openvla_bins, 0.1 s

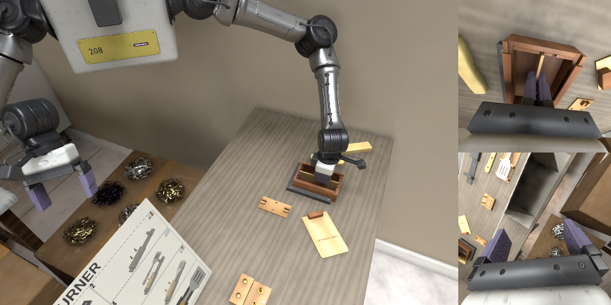R -345 93 619, 26 93 27, -96 28 -2, 94. L 320 88 988, 7 71 70, -46 64 -61, 3. Base. Camera 811, -7 -72 -69

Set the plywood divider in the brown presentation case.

128 128 128 128 128 128 255 128 129 129 127 128 128 0 128 128 128
